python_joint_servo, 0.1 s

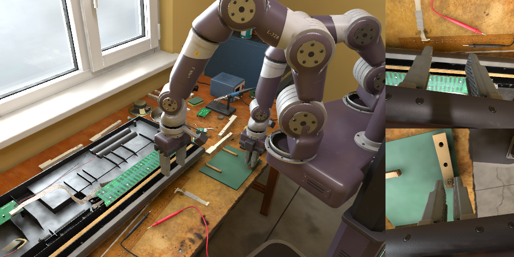R joints -49 38 44 92 1 7 -57, 273 57 800, -1 0 -100, -97 -26 1, 14. L joints 43 7 44 105 0 24 -33, 285 400 948, 0 0 -100, -17 98 0, 50. Torso joints 751. Base. Camera -272 793 1553, 63 -52 -57, -62 -79 4
right.servo_j([-0.854, 0.659, 0.766, 1.602, 0.016, 0.121, -0.995])
right.gripper.move(0.014)
left.servo_j([0.752, 0.127, 0.760, 1.832, -0.004, 0.424, -0.572])
left.gripper.move(0.050)
torso.move(0.751)
base.move(0.000, 0.000, 0.000)

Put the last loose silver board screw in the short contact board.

right.servo_j([-0.850, 0.679, 0.770, 1.588, 0.016, 0.110, -1.001])
right.gripper.move(0.013)
